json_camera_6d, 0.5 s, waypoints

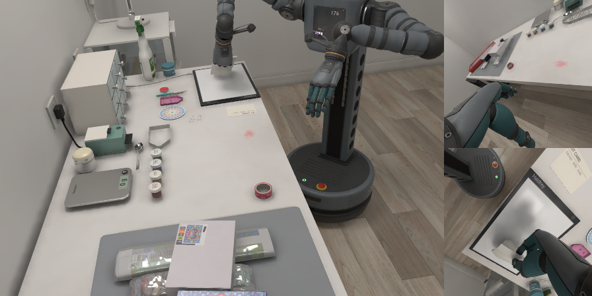R 8 -366 1580, -14 -13 98, 10 98 15, 0, tips 15 41 123, 16 56 125, 7 45 63, -10 43 56, -22 42 51. L 302 -139 1207, 9 81 58, 61 -50 61, 96, tips 15 12 123, 21 -106 124, 4 -106 125, -13 -107 122, -28 -104 102. Camera 1459, -9 -81 -58
{"right": {"position": [0.008, -0.366, 1.580], "rotation": [0.984, -0.122, 0.128, 0.103, 0.983, 0.150], "gripper": 0.000, "thumb": [0.015, 0.041, 0.123], "index": [0.016, 0.056, 0.125], "middle": [0.007, 0.045, 0.063], "ring": [-0.010, 0.043, 0.056], "little": [-0.022, 0.042, 0.051]}, "left": {"position": [0.302, -0.139, 1.207], "rotation": [-0.785, -0.300, 0.542, 0.613, -0.501, 0.611], "gripper": 0.096, "thumb": [0.015, 0.012, 0.123], "index": [0.021, -0.106, 0.124], "middle": [0.004, -0.106, 0.125], "ring": [-0.013, -0.107, 0.122], "little": [-0.028, -0.104, 0.102]}}

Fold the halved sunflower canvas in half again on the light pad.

{"right": {"position": [0.015, -0.320, 1.565], "rotation": [0.984, -0.121, 0.127, 0.105, 0.987, 0.125], "gripper": 0.000, "thumb": [0.016, 0.050, 0.120], "index": [0.018, 0.047, 0.121], "middle": [0.007, 0.044, 0.063], "ring": [-0.010, 0.042, 0.056], "little": [-0.021, 0.041, 0.051]}, "left": {"position": [0.302, -0.140, 1.207], "rotation": [-0.785, -0.299, 0.542, 0.613, -0.502, 0.611], "gripper": 0.096, "thumb": [0.015, 0.012, 0.123], "index": [0.021, -0.106, 0.124], "middle": [0.004, -0.106, 0.125], "ring": [-0.013, -0.107, 0.122], "little": [-0.028, -0.104, 0.102]}}
